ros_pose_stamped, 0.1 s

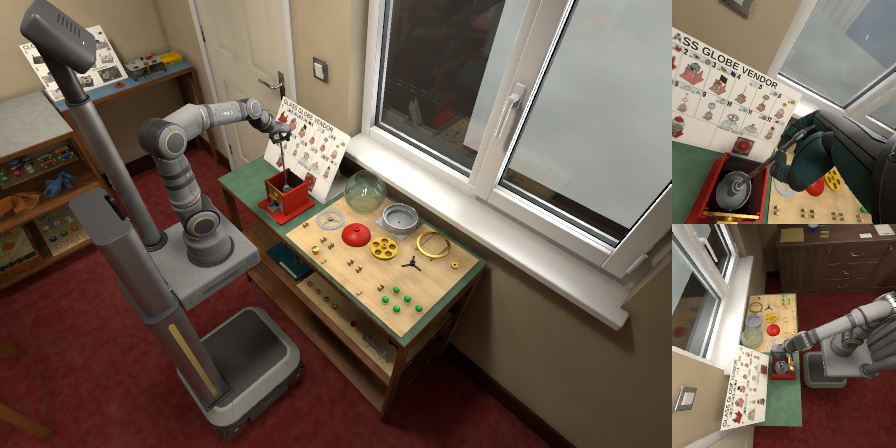R 457 114 1113, 6 21 -98, 93 -37 -2, 0, tips 14 30 90, 18 45 92, 6 37 54. Base. Camera -182 -845 1920, 47 49 -74, 73 -69 0
pose: {position: {x: 0.4568, y: 0.1144, z: 1.1125}, orientation: {x: -0.824, y: -0.555, z: -0.084, w: 0.069}}
gripper: {position: 0.0000}
thumb: {thumb_x: 0.0140, thumb_y: 0.0302, thumb_z: 0.0897}
index: {index_x: 0.0180, index_y: 0.0453, index_z: 0.0917}
middle: {middle_x: 0.0057, middle_y: 0.0368, middle_z: 0.0537}
base: {forward: 0.0000, left: 0.0000, turn_left: 0.000}

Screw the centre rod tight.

pose: {position: {x: 0.4576, y: 0.1156, z: 1.1125}, orientation: {x: -0.949, y: -0.295, z: -0.102, w: 0.032}}
thumb: {thumb_x: 0.0163, thumb_y: 0.0370, thumb_z: 0.0861}
index: {index_x: 0.0178, index_y: 0.0373, index_z: 0.0865}
middle: {middle_x: 0.0057, middle_y: 0.0378, middle_z: 0.0531}
base: {forward: -0.0001, left: 0.0000, turn_left: 0.000}
